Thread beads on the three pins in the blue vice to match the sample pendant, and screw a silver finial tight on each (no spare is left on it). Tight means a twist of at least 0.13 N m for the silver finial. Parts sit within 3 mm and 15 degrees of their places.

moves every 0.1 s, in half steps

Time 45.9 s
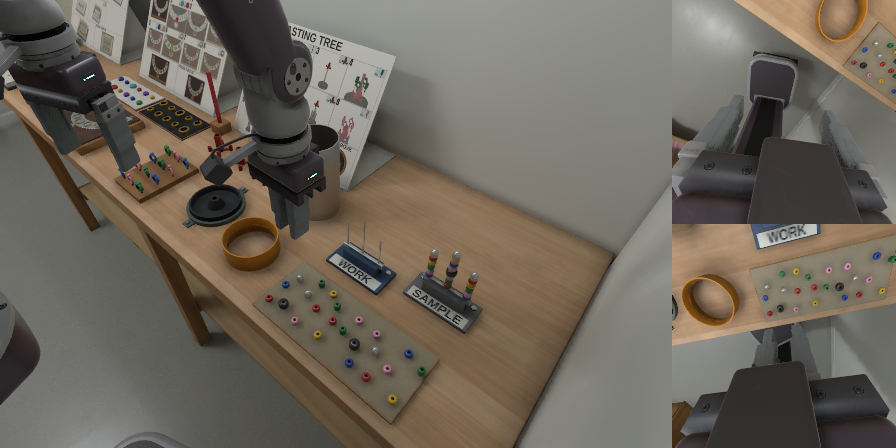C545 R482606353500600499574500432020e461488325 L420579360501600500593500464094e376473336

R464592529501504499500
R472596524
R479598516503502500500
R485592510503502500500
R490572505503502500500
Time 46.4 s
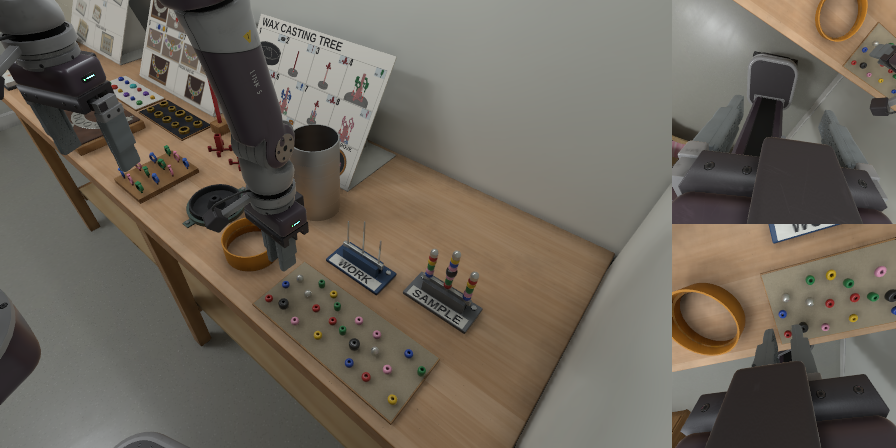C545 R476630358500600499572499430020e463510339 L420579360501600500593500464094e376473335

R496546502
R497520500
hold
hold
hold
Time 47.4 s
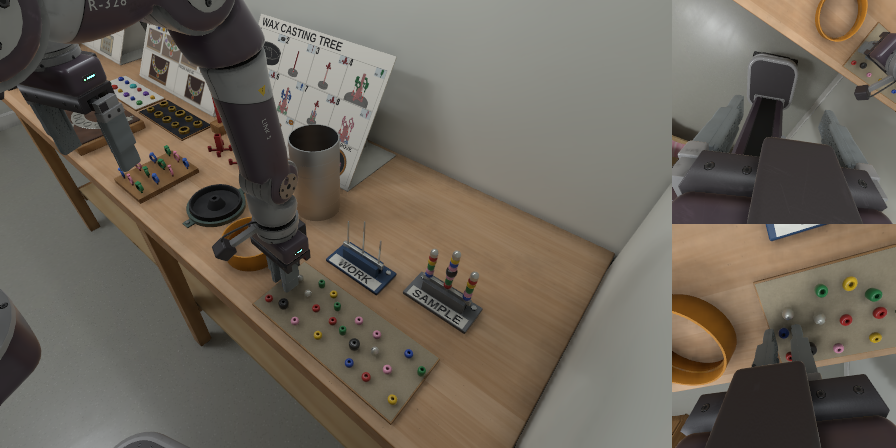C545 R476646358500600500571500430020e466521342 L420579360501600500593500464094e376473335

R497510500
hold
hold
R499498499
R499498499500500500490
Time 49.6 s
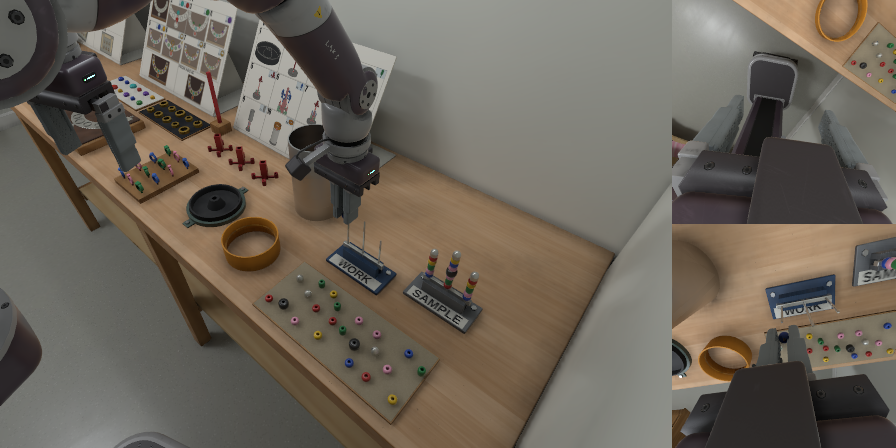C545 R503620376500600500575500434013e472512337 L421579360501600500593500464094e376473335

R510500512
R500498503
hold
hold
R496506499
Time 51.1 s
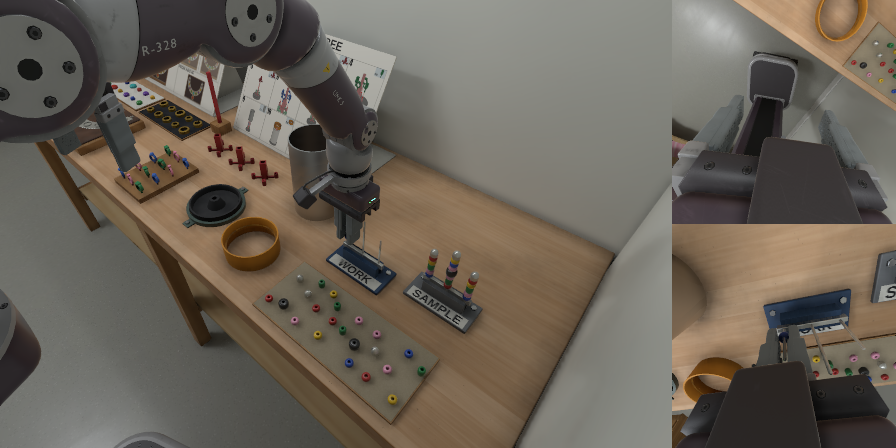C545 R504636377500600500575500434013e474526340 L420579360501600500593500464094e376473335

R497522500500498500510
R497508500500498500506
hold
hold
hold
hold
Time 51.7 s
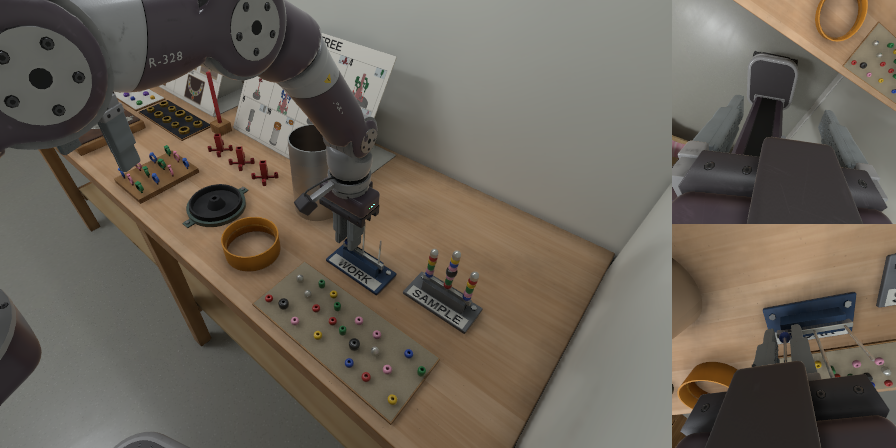C545 R504639378500600500575500434019e475529340 L420579360501600500593500464094e376473335

R490492490
R479486478
R465480459
R454476441
R451482427
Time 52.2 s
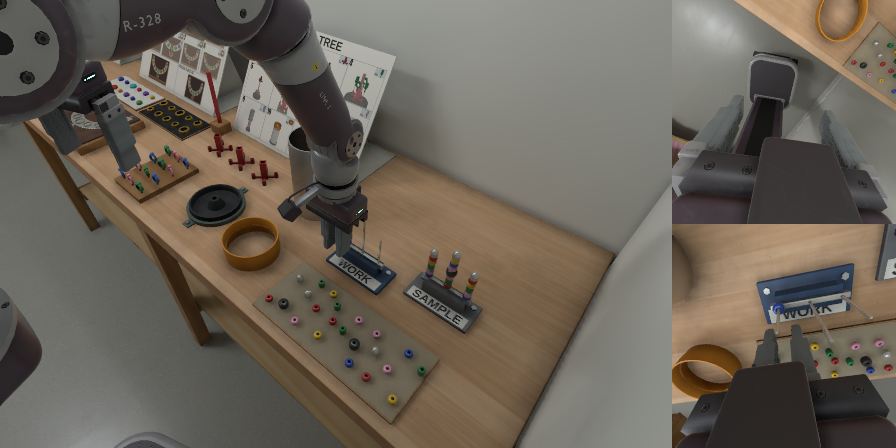C545 R497635369500600501575500434019e473520338 L420579360500600500593500464094e376473335

R451494418
R452502417
R455506417
R456514421
R459518429
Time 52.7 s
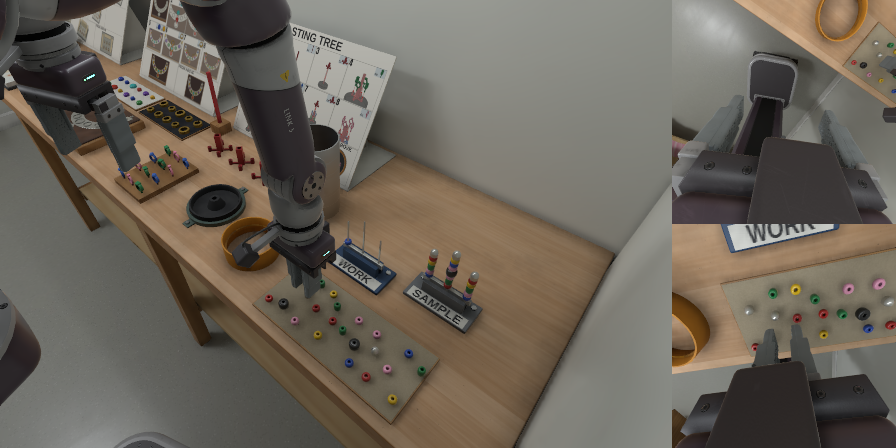C545 R487636349500600501575500434019e472512332 L420579360500600500593500464094e376473336

R471518449
R483516471
R491510489
R497500497
hold
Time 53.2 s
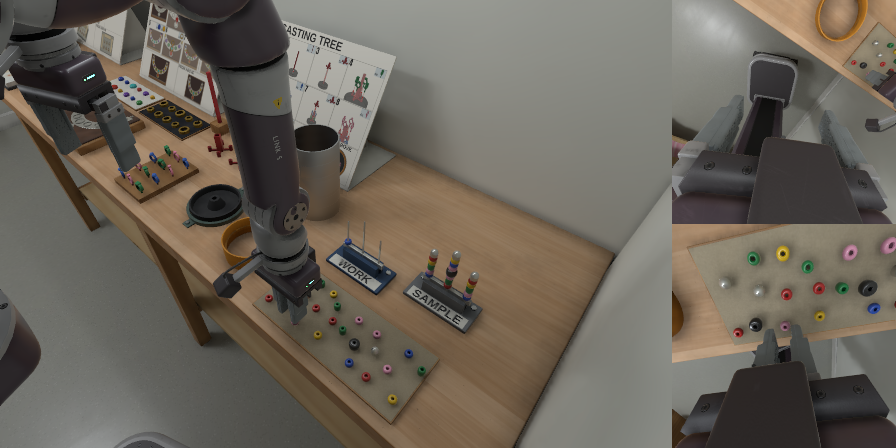C545 R482640340500600500575500434019e473514331 L420579360500600500593500464094e376473336

hold
R497510497
R500524497
R500526497
R497522497
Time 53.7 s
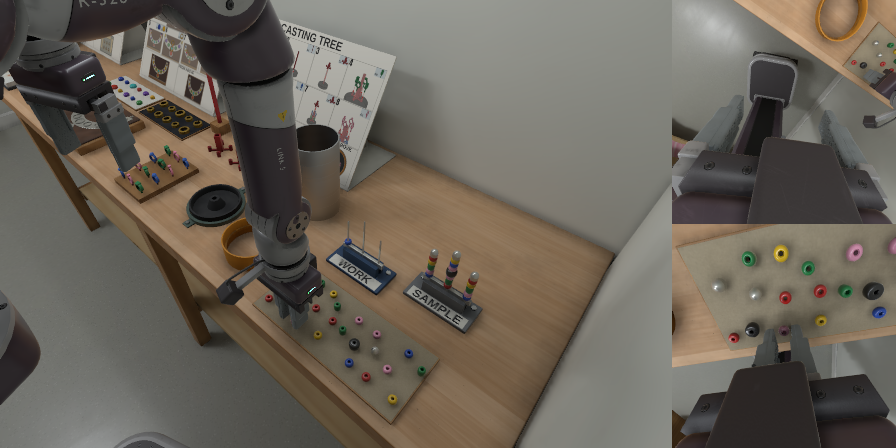C545 R482645340500600500575500434019e474518331 L420579360501600500593500464094e376473335

R496516499
R497510500
hold
hold
R499498499501500499491
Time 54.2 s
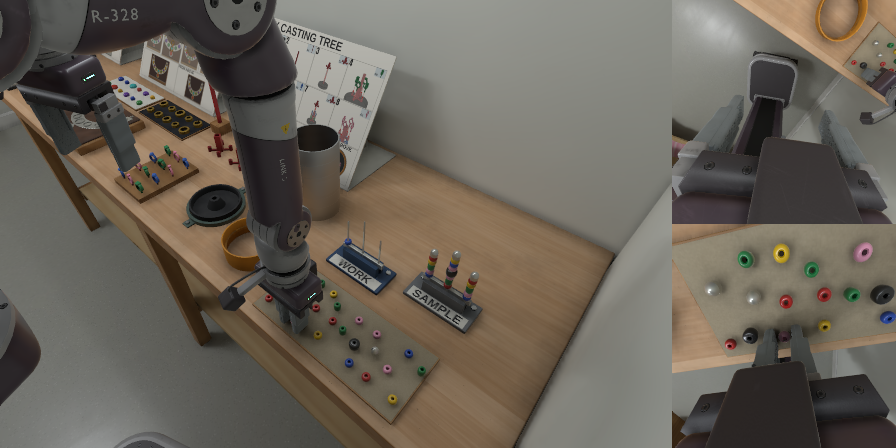C545 R482647340500600500575500434019e475521332 L420579360501600500593500464094e376473335

hold
R499498499500500500500
hold
hold
hold
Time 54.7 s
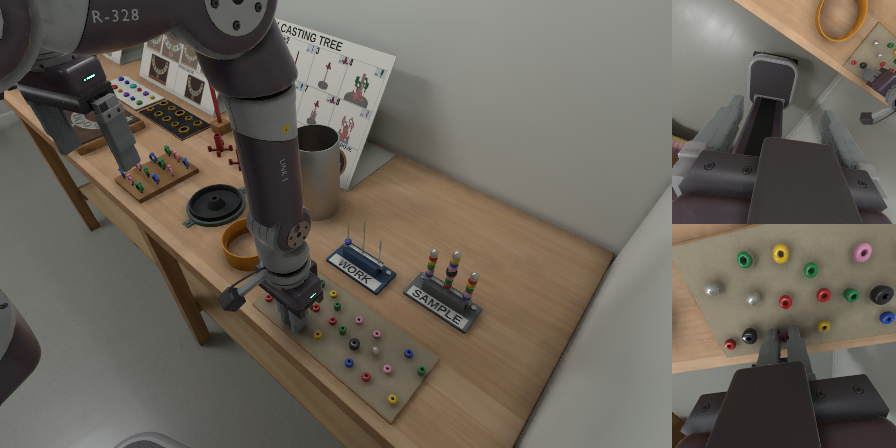C545 R482648340500600500575500434013e475521331 L420579360500600500593500464094e376473335

R497484500
R499468501
R502448510
R508430521
R518428539
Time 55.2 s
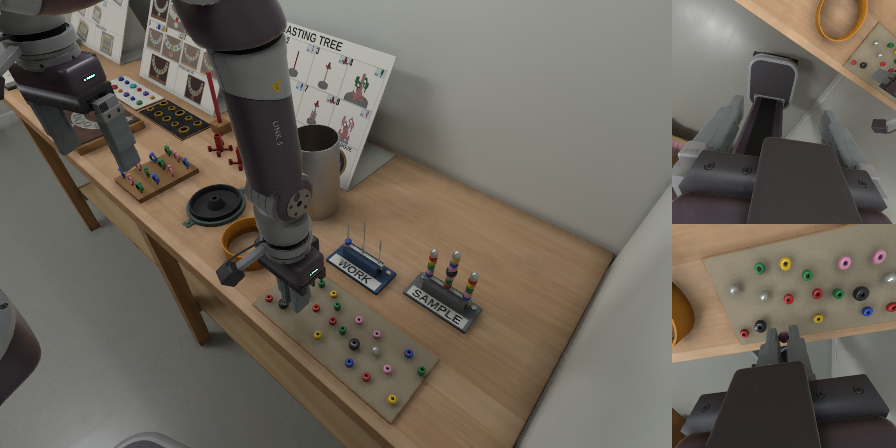C545 R484635343500600501575500434013e472511330 L420579360500600500593500464094e376473335

R526434557
R533444570
R539454575
R541464576
R544472576
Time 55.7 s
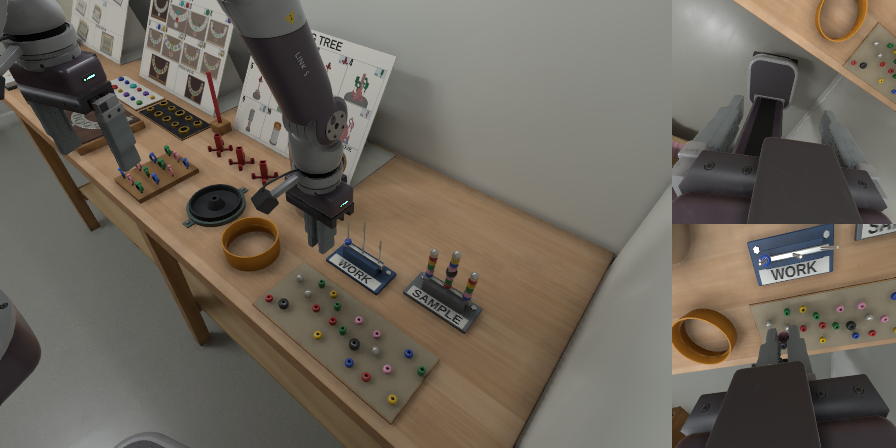C545 R494622363500600500575500434013e470506333 L420579360501600500593500464094e376473336

R546480573
R543490568
R533496550
R521498530
R510498512
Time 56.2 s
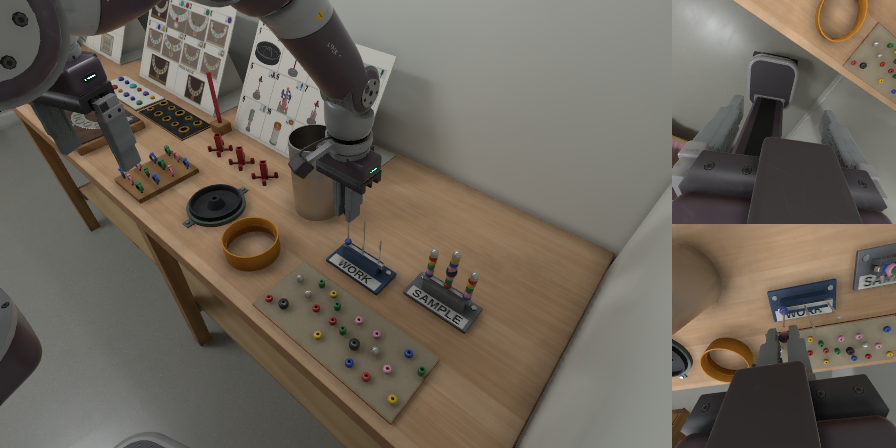C545 R503620377499600500575501434013e472514337 L421579360500600500593500464094e376473335

hold
hold
R496498499
hold
hold
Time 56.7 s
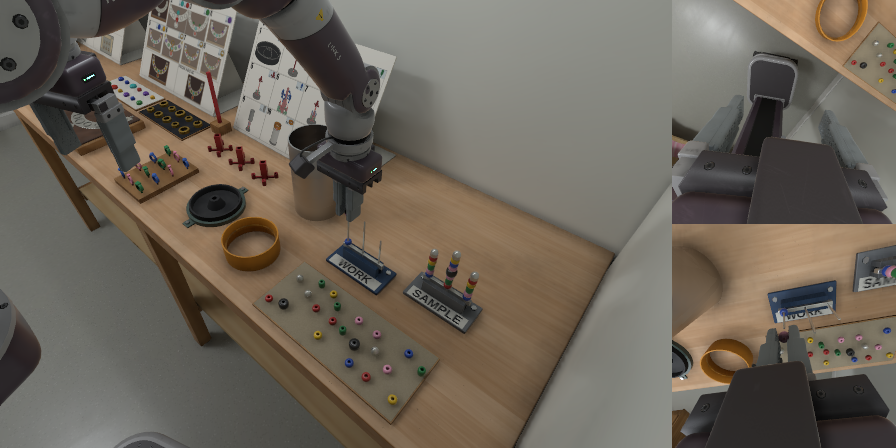C545 R503620377500600500575501434013e472514338 L420579360500600500593500464094e376473335

R497506500
R497516500
R497518500
R499514499
R499514499
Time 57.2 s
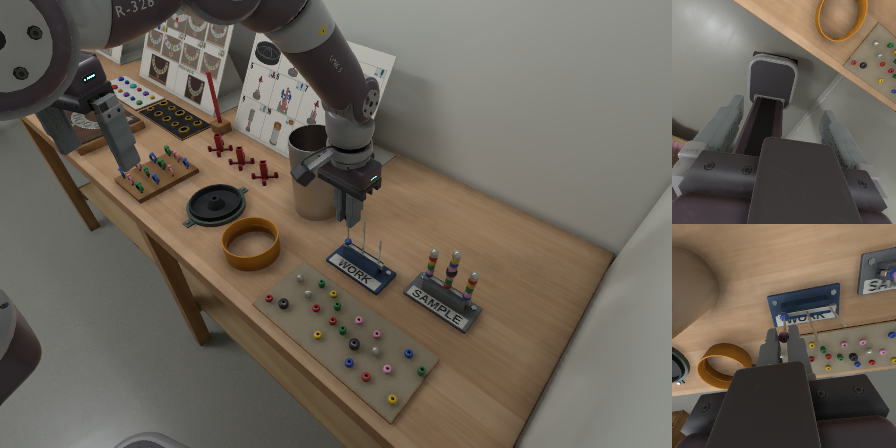C545 R504625378500600500575501434013e473517338 L420579360501600500593500464094e376473335

R497516497
R497520500
R497526500
R497534500
R497538500
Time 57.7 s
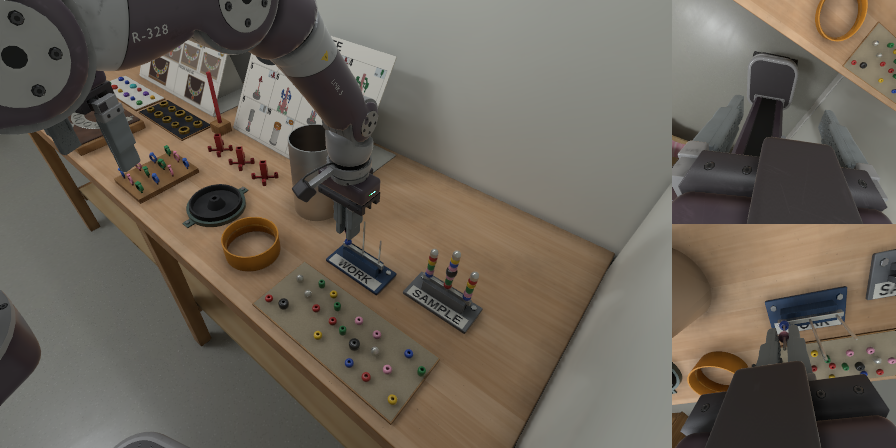C545 R503633377499600500575501434013e474523339 L420579360501600500593500464094e376473335

R497530500
R497516500499500499510
R497506500500500497506
R497500497501500499500
hold
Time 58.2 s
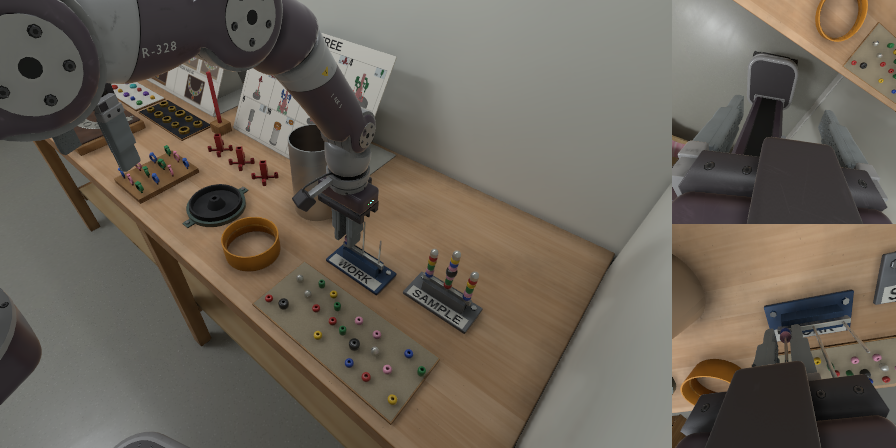C545 R503636378500600500575500434019e474527340 L420579360501600500593500464094e376473335

hold
hold
hold
R497498500
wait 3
R490492490
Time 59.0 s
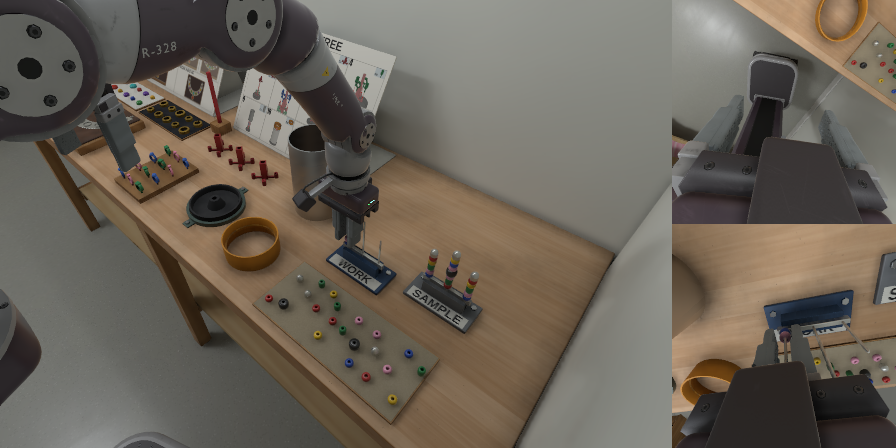C545 R503636377500600500575500434019e474527340 L420579360500600500593500464094e376473335

R479486478
R465480456
R456480439
R457500432
R462524432499500501500
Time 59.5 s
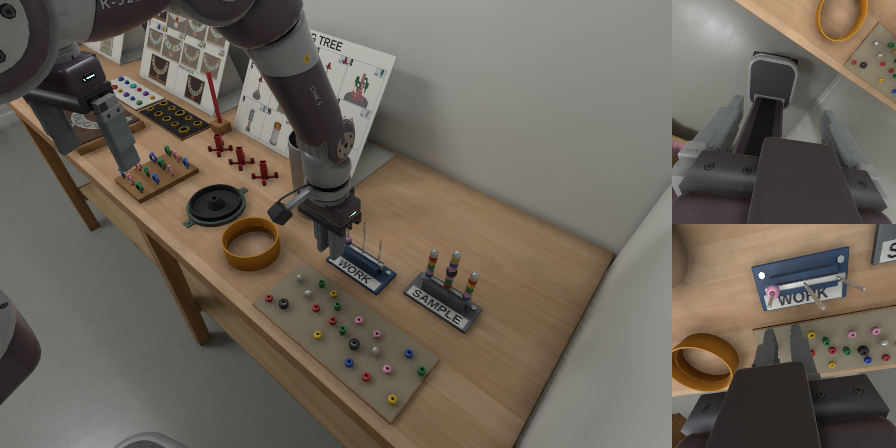C545 R495634365501600501575500434019e472517337 L420579359500600500593500464094e376473335

R476532453
R488526478
R493514490
hold
hold
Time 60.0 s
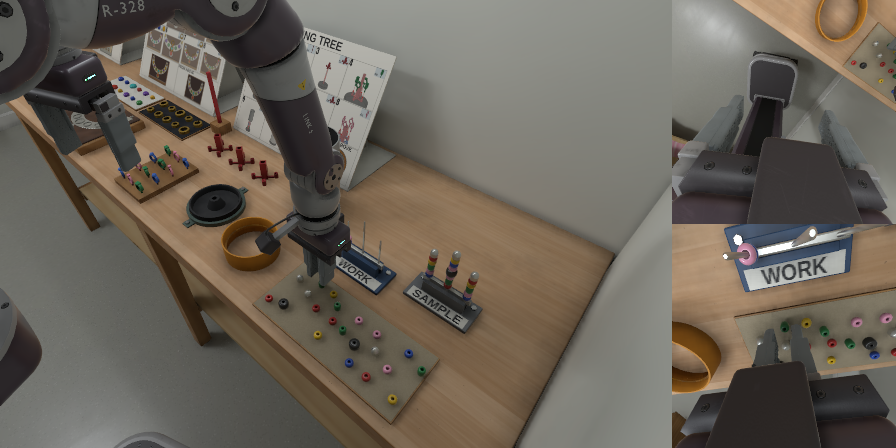C545 R492640359500600500575500434019e473519336 L421579360500600500593500464094e376473335

hold
R501510499
R501522499
R500524500
R497522500
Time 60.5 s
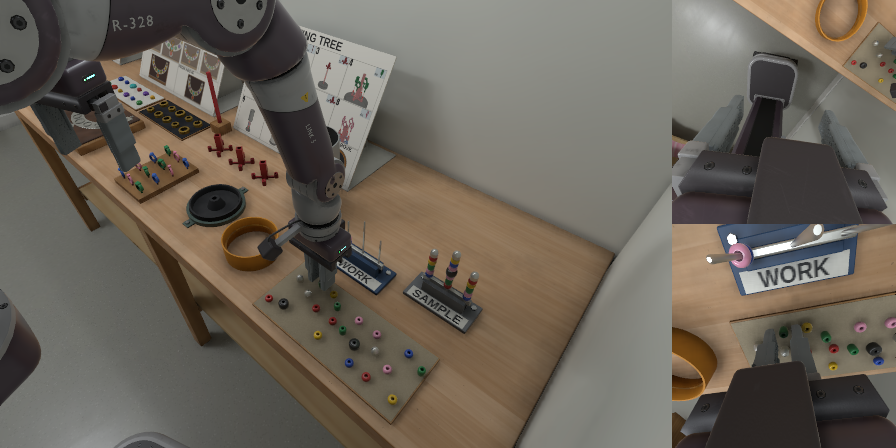C545 R492644358500600500575500434019e474523336 L421579360500600500593500464094e376473335

R497516500
R497508497
R499502499
hold
hold
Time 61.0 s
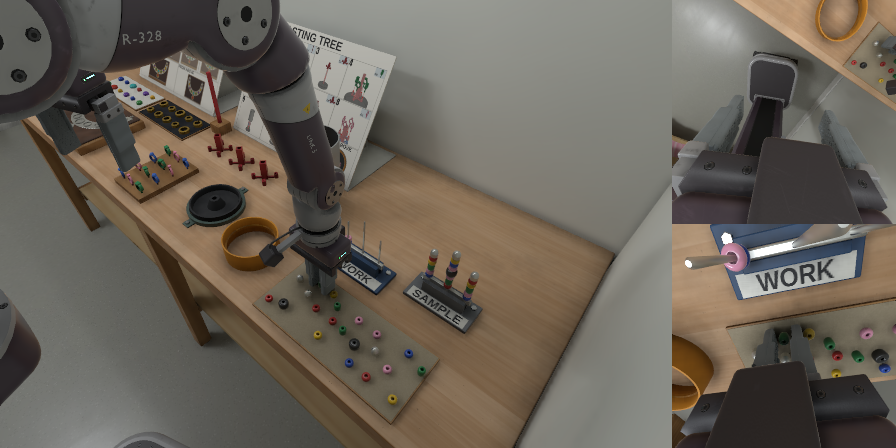C545 R492647359500600500575500434019e474526337 L420579360501600500593500464094e376473335

R497498500500500500490
hold
R497498497
hold
hold
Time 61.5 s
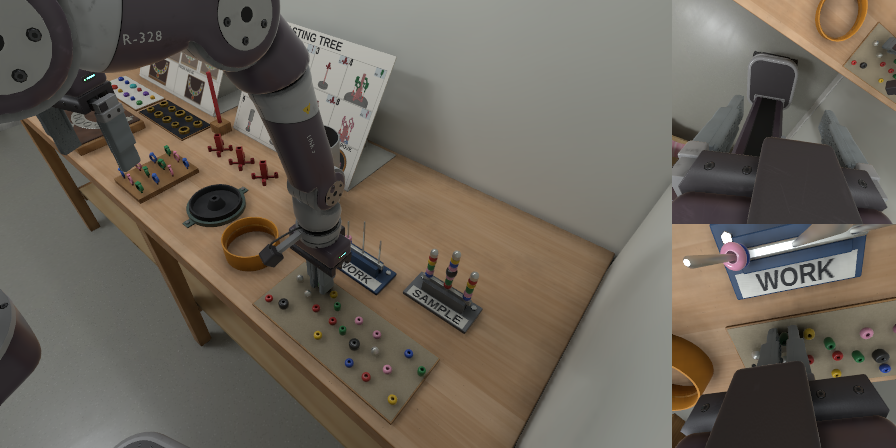C545 R492647359500600500575500434011e474526337 L420579360500600500593500464094e376473335

hold
R497482500
R499462501
R500434506
R503414511
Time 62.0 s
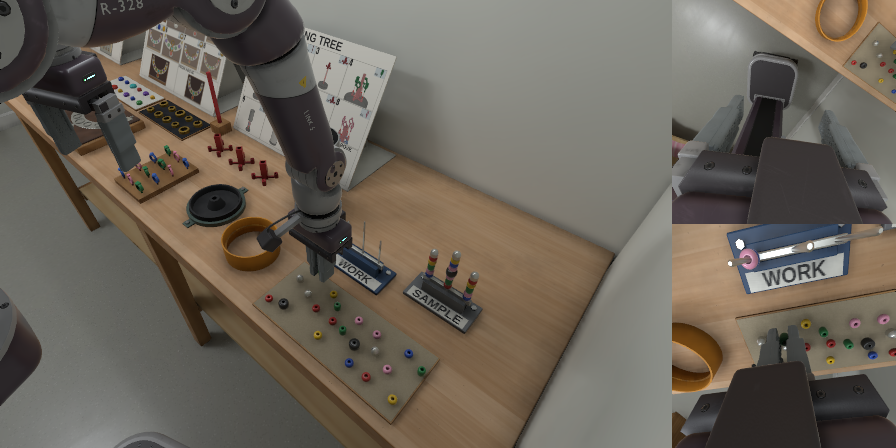C545 R493637360500600500575500434011e473519336 L420579360500600500593500464094e376473335

R509408528
R520414546
R536436561
R545462566
R539482555
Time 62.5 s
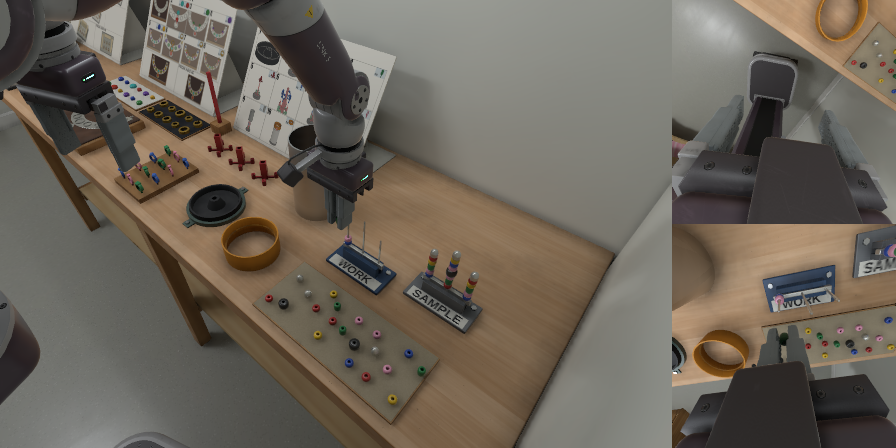C545 R500620372500600500575500434011e471511336 L420579360501600500593500464094e376473335

R527494536
R510498515
hold
R497496500
hold
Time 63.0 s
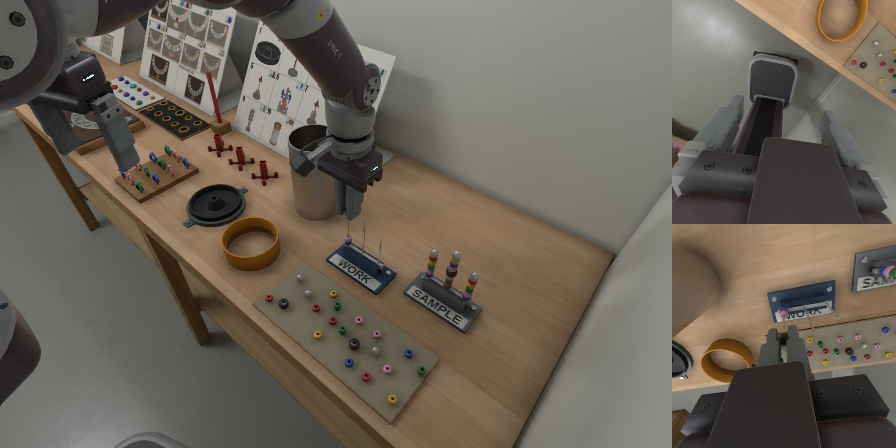C545 R504620377500600500575500434011e472514337 L420579359501600500593500464094e376473335

R499500499
R499508501
R499516501
R497516500
R496514499
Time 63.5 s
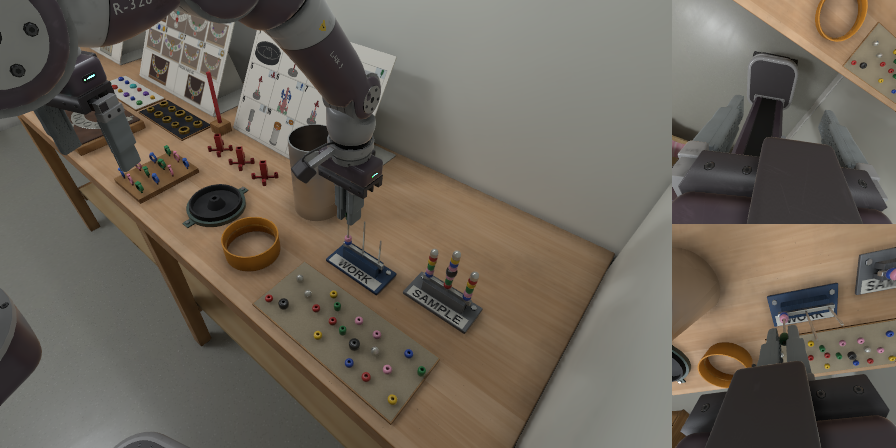C545 R504623378500600500575500434011e473517338 L420579360500600500593500464094e376473335

R497514500
R499516499
R499526499501500499500
R497536500
R497534500
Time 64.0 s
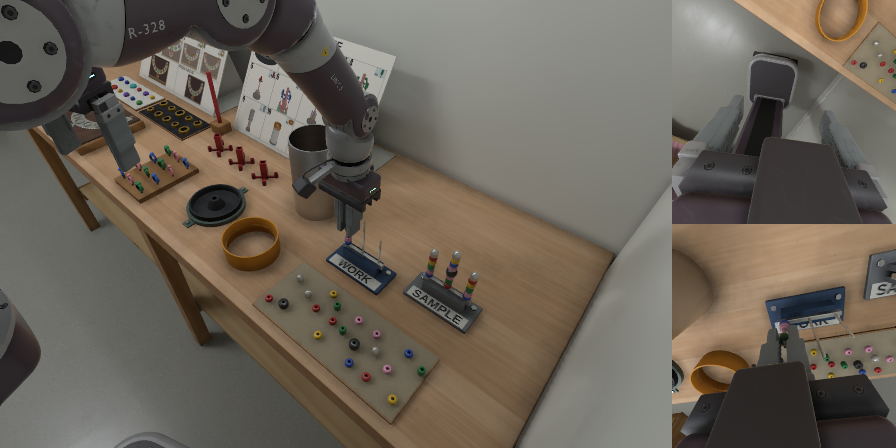C545 R504631378500600500575500434011e474523339 L420579360501600500593500464094e376473335

R499524499500500500506
R497512500
R497502500
hold
hold
hold
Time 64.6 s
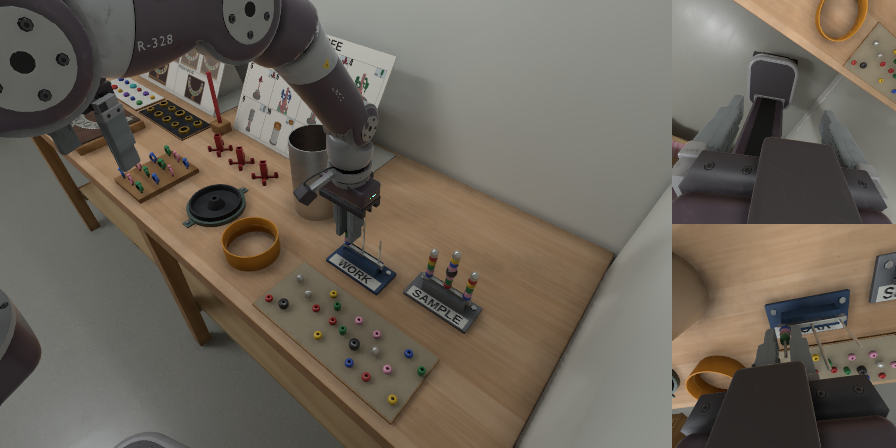C545 R504634378500600500575500434017e474526340 L420579360501600500593500464094e376473335

R490492488
R479486478
R471480464500496500500
R466480452500490500500
R474490448500480500500
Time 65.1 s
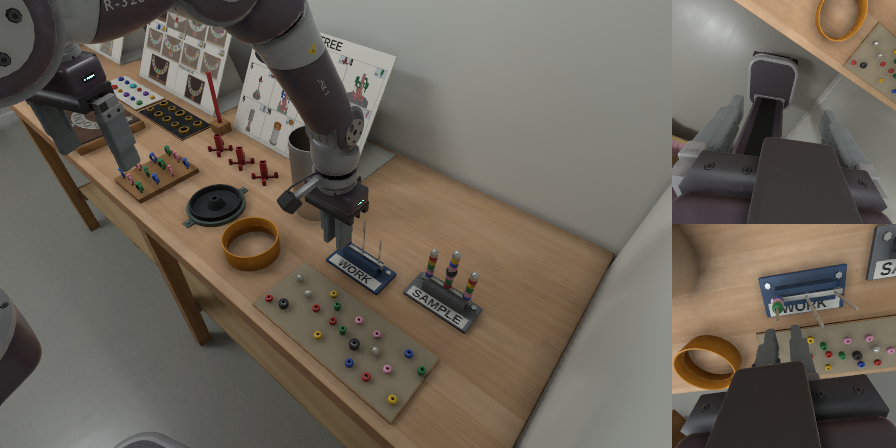C545 R498630369500600501579500439017e472517337 L420579360500600500593500464094e376473335

R487504449500470500503
R494514451499468501500
R499520455497468500500
R500526456499466499500
R499528460500468500500
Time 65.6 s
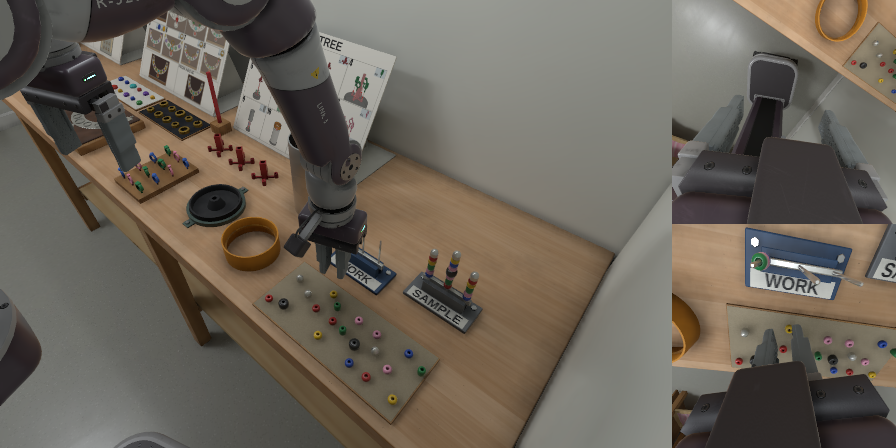C545 R498636357500600500594500466020e475516333 L421579360500600500593500464094e376473335

R496528472500476500500
R497522483500484500500
R497512492
hold
hold
hold
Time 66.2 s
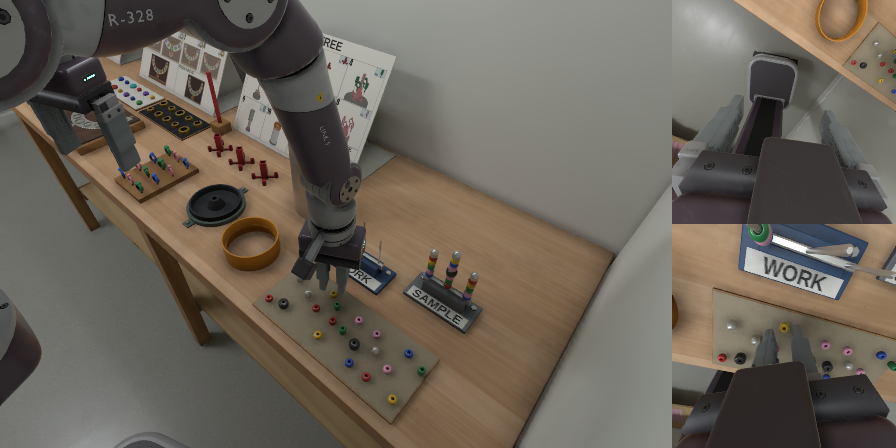C545 R498641354500600500597500476020e477520332 L420579360500600500593500464094e376473335

R497508497
R497520497
R499524499
R500522500
R499514499
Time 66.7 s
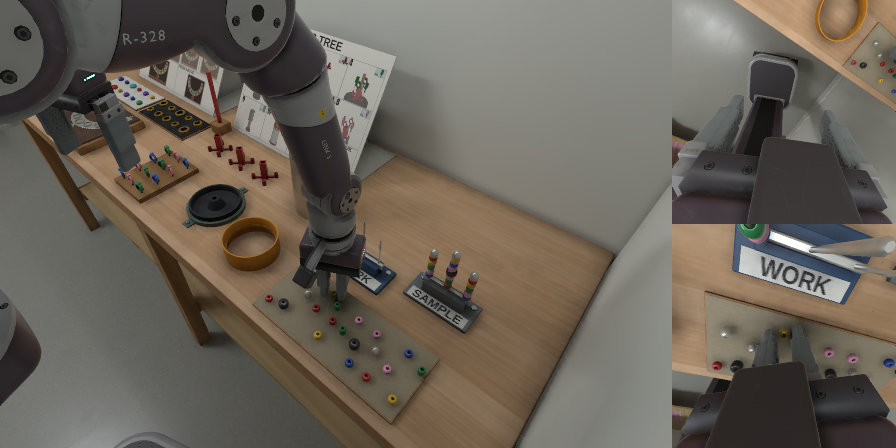C545 R498646354500600500597500475020e478525333 L420579360501600500593500464094e376473335

R497508497
R497502500
hold
hold
R499498499500500500489
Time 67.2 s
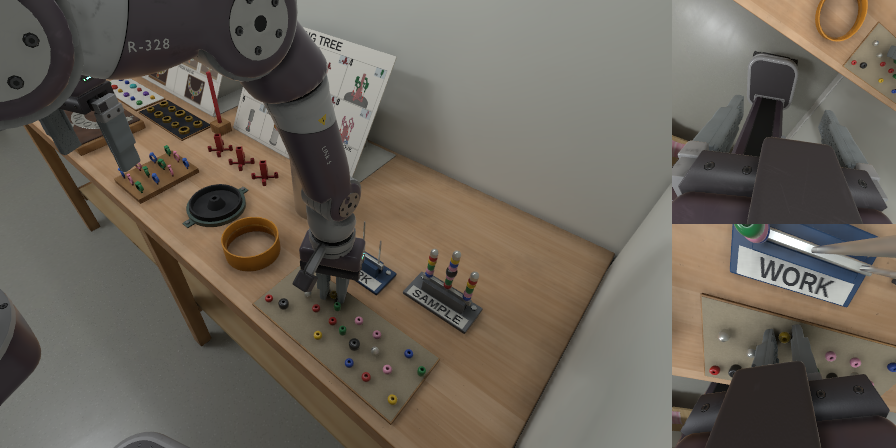C545 R498647354500600500597500475020e478526333 L420579360501600500593500464094e376473335

hold
hold
hold
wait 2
R496484499
R497468500
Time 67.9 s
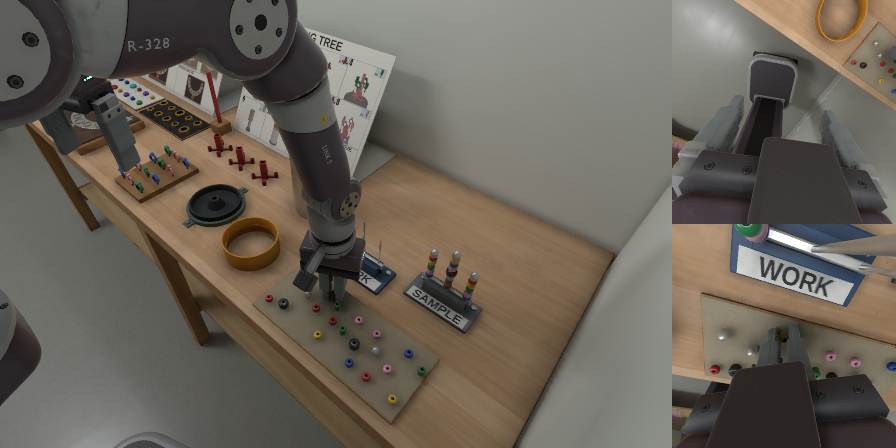C545 R498646353500600500597500475013e478525333 L420579360500600500593500464094e376473335

R496446504500512500500
R495430511500524500500
R495422523500530500500
R496424537499532501500
R500436552499532501500
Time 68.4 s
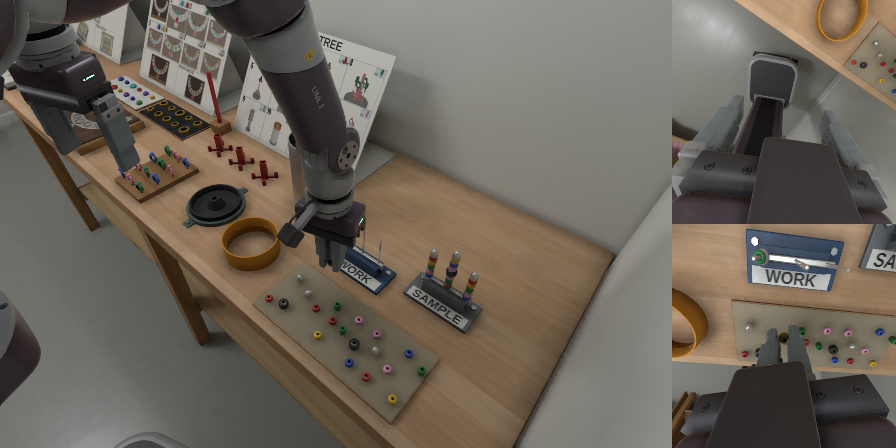C545 R497628359500600500590500456013e473511332 L420579359500600500593500464094e376473335

R508446565500534500500
R519462567500532500500
R526478566500526500500
R526490549501516499500
R519498532
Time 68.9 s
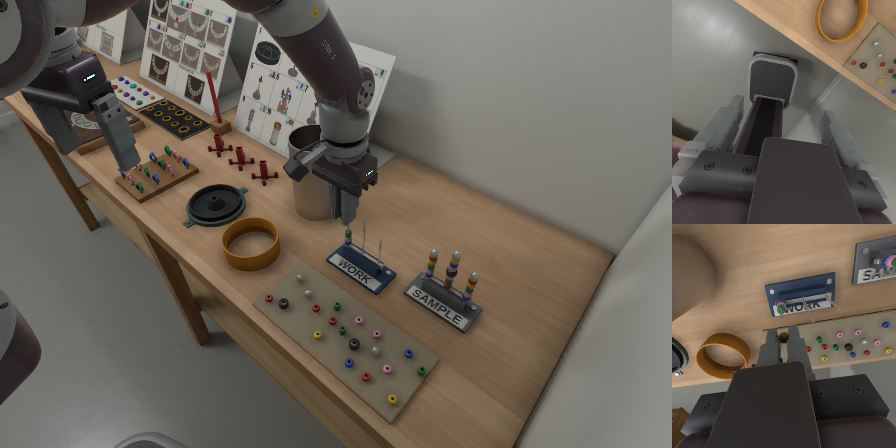C545 R502620375500600500575500434013e472513337 L421579360500600500593500464094e376473335

R509500514
R500498503
hold
hold
R499506499
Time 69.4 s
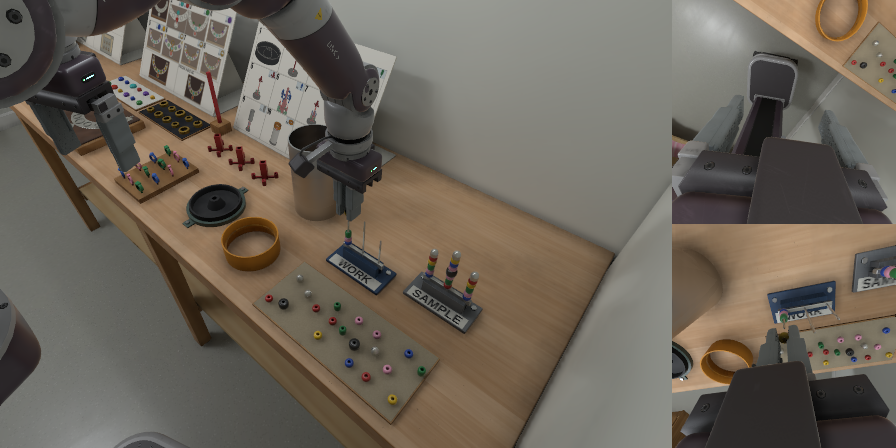C545 R504620377500600500575500434013e472514337 L420579359501600500593500464094e376473335

R499514499
R497516500
R497516500
R497516497
R499514499
